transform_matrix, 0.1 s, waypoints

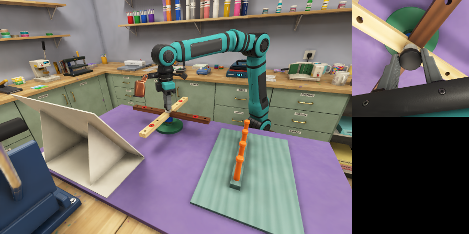R 710 -331 120, 0 0 -100, 58 81 0, 34. Camera 1284 119 440, -72 -51 -47, -56 83 -5
matrix: -0.812 0.584 -0.003 0.710 0.584 0.812 -0.001 -0.331 0.002 -0.002 -1.000 0.120; gripper: 0.034

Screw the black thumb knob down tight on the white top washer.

matrix: -0.504 0.864 -0.004 0.710 0.864 0.504 0.002 -0.330 0.004 -0.003 -1.000 0.118; gripper: 0.023
